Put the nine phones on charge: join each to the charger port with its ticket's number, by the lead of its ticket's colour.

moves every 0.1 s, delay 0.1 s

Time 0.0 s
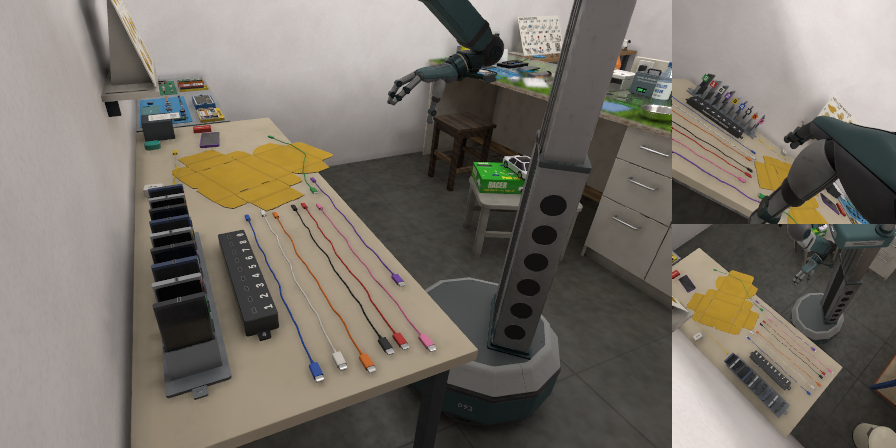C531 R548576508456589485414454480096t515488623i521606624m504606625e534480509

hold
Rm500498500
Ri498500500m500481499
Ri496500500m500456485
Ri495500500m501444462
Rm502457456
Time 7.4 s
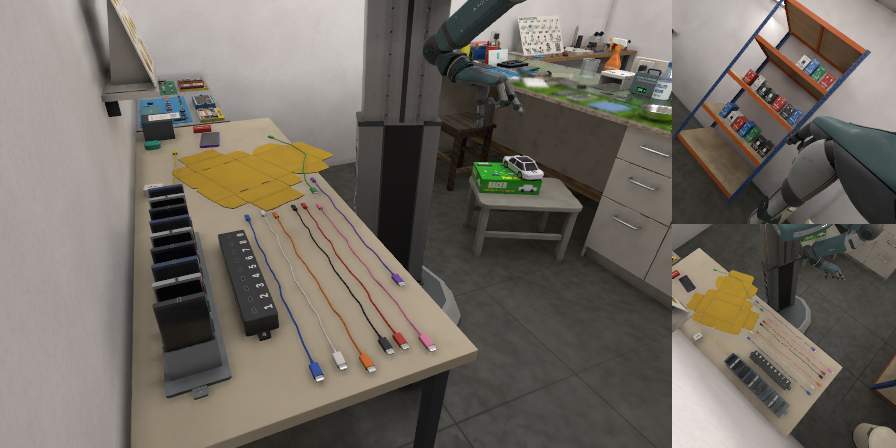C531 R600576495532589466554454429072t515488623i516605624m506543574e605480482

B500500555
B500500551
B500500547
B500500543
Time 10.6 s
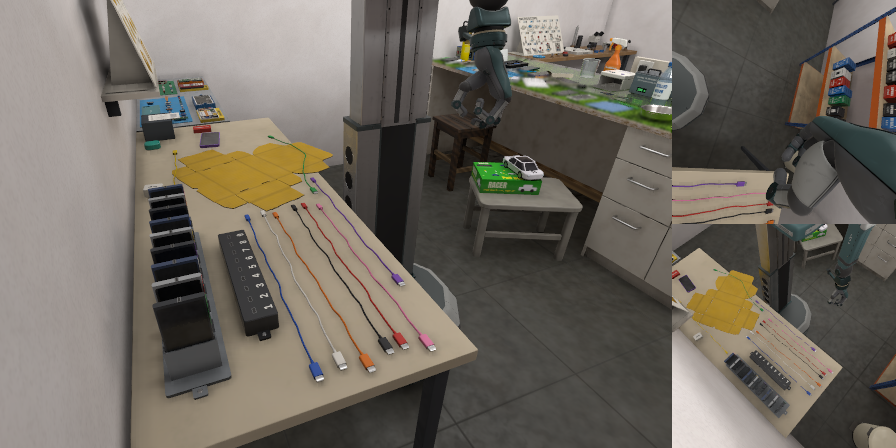C531 R559565447442580484581555479006t517531606i518560607m506543574e563420476

R440495487513494505500
R439496491514494503500
R439496495514494501500
R440496498513494499500t500499500
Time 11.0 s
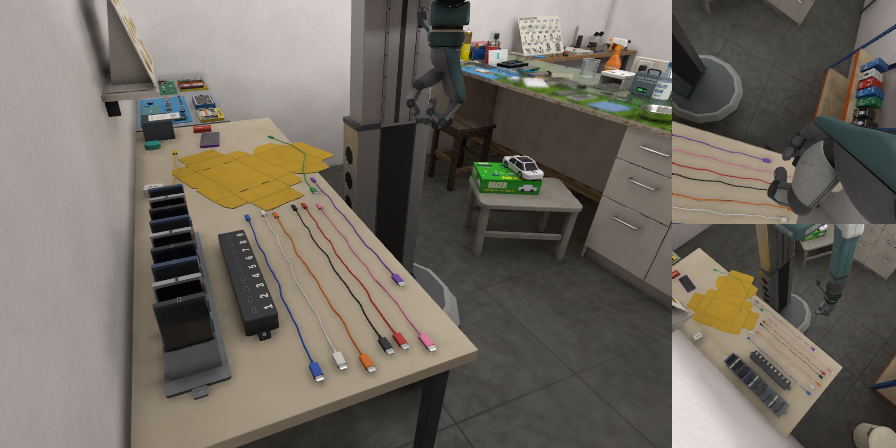C531 R533563443439579494579561498005t517532607i518562607m506543574e546422476

R440496501512495498500
R441496505511495496500
R442496509511495494500
R443496512510495493500
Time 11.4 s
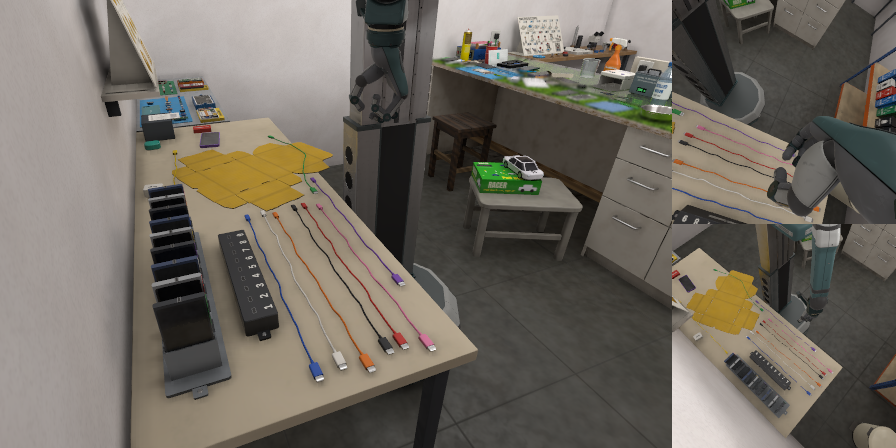C531 R510561444443582502581557513006t517532606i518562608m506543574e534424477

R444496515509495492500
R445496517509496491500
R447496519508496490500
R448496522506496489500
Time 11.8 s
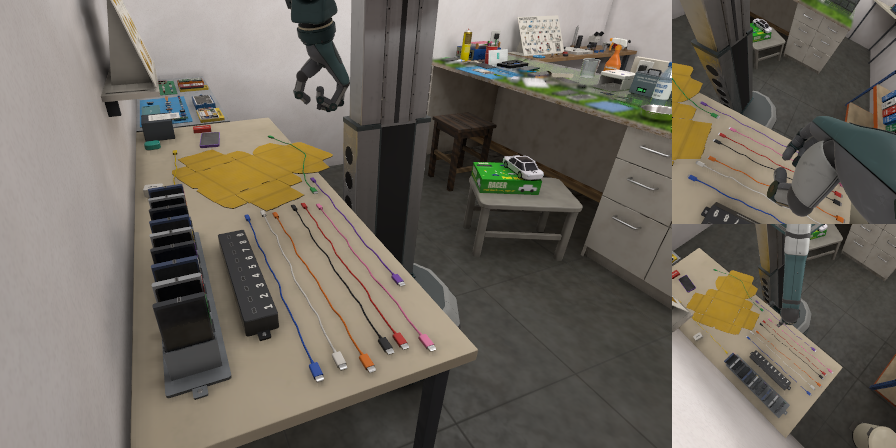C531 R485559452454588511587543526006t517532606i518562608m506543574e516431481

R449496524505497488500
R449495526504498488500
R450495527503498488500
R453496527501498488500
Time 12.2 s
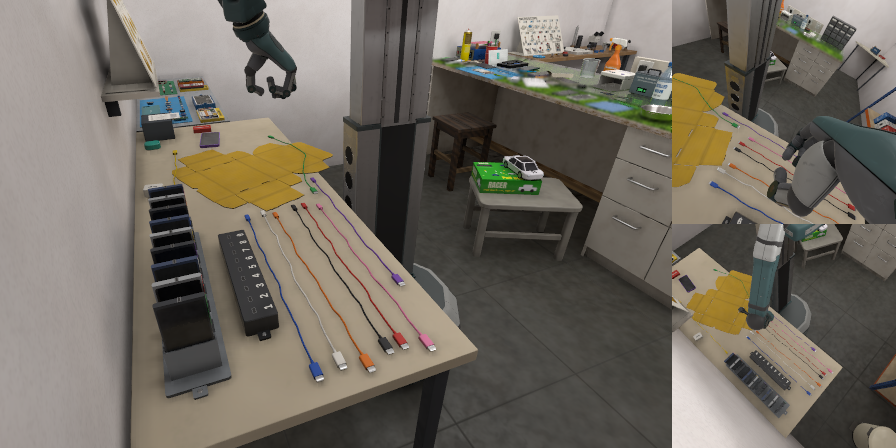C531 R462557463470594515591524532006t517532606i518562608m506543574e501440488

R457497524500498488500
R465497519500498490500
R475498513500499493500
R488499505500499497500
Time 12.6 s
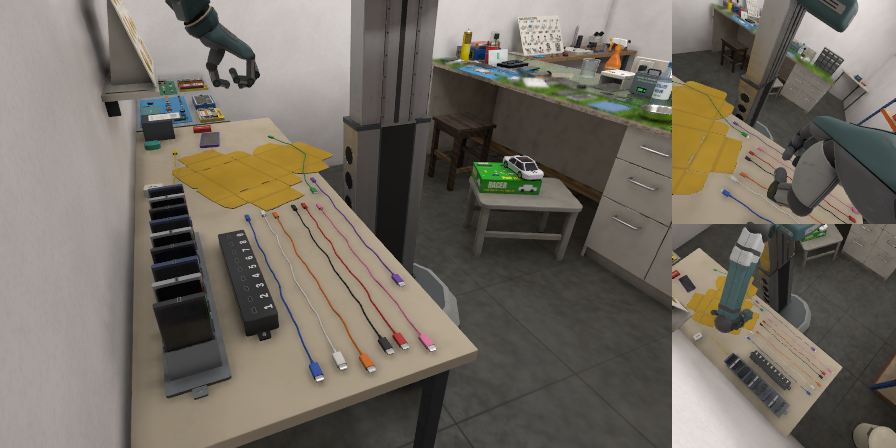C531 R444555474487598515593507535006t517532606i518562608m506543574e487458498

hold
hold
hold
R500500499500500500500
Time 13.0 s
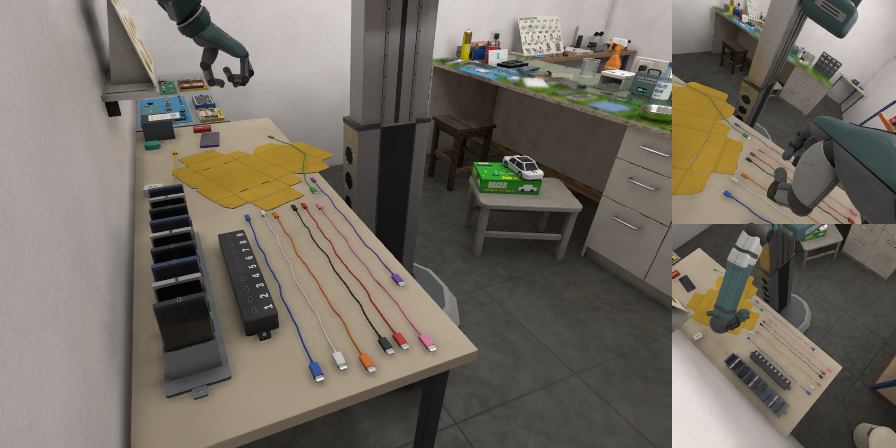C531 R443555474487598514593507536006t517532607i518562608m506543574e487459498

R500500500
R500501500
R500503500e500503500
R501508500e500508500
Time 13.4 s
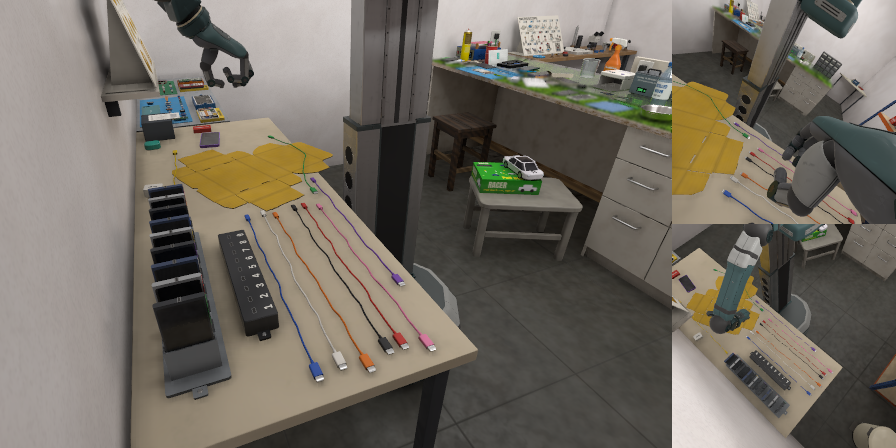C531 R443555474488598515593506536006t517532607i518562608m506543574e487459498

R500512500e500512500
R500516500e500516500
R500519500e500519500
R500524500e500523500
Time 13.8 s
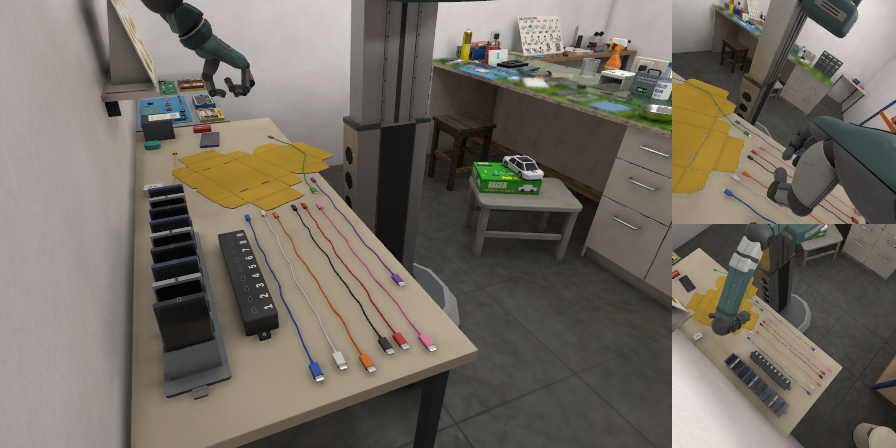C531 R443563474488598515593506536006t517532607i518562608m506543574e487467498

R500522500e500522500
R500522500e500522500
R501523500e500523500
R500523500e500523500
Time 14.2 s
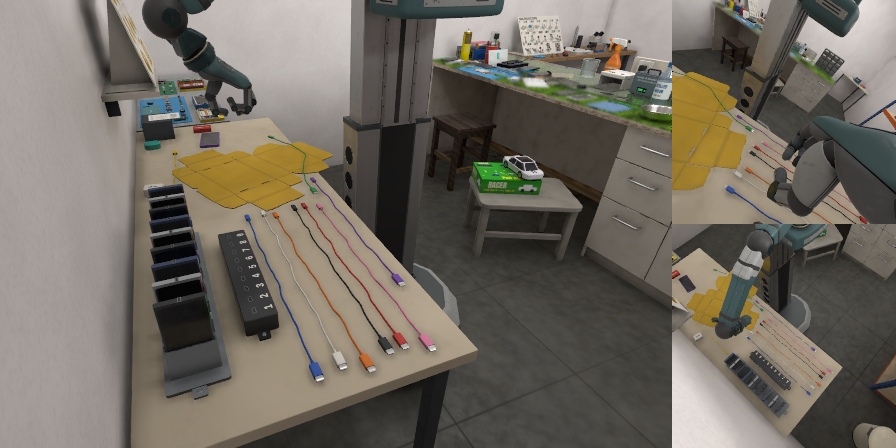C531 R443573474488598515593506536006t517532607i518562608m506543574e487477498

R500520500e500521500
R500521500e500521500
R500521500e500521500
R500520500e500520500
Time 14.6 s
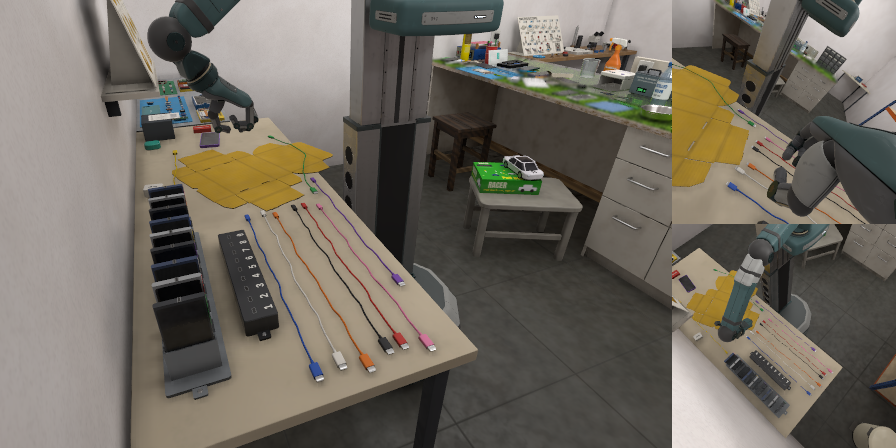C531 R443582474488598515593507536006t517532607i518562608m506543574e487486498

R500519500e501519499
R501519500e500519500
R501520500e500520500
R500522500e500522500
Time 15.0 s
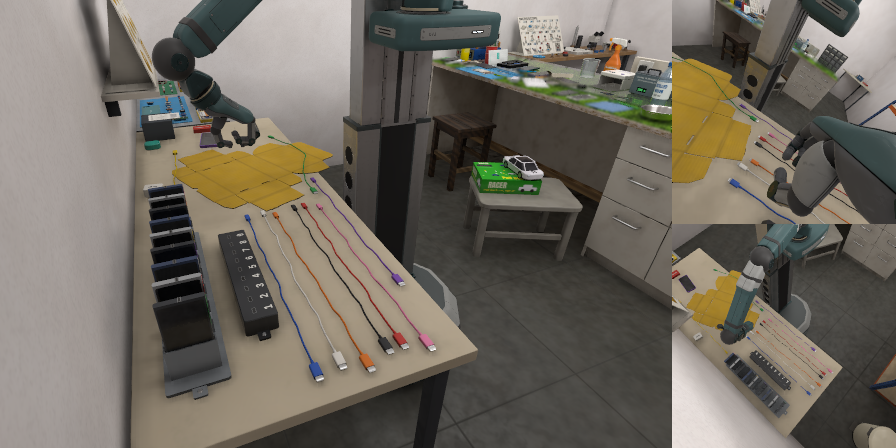C531 R443591474488598515593507536006t517532607i518562608m506543574e487495498

R500521500e500521500
R500519500e500520500
R500520500e500521500
R500523500e500523500
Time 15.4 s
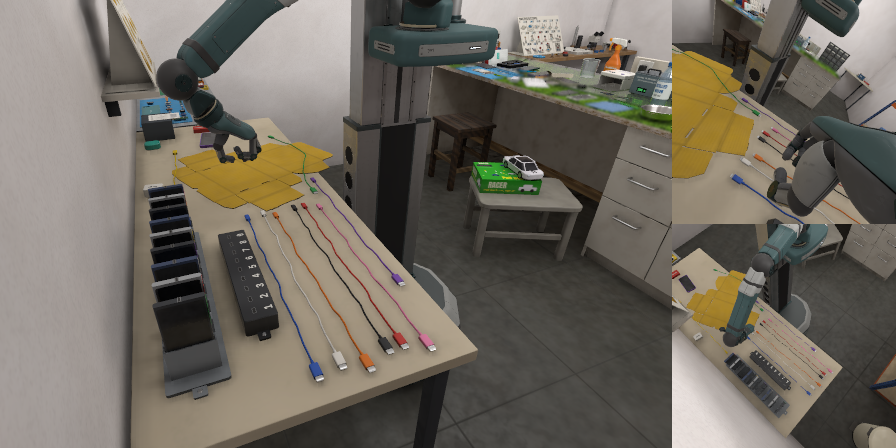C531 R443599474488598515593506536006t517532607i518562608m506543574e487501498

R500522500e500522500
R500522500e500522500
R500521500e500521500
R500519500e500519500
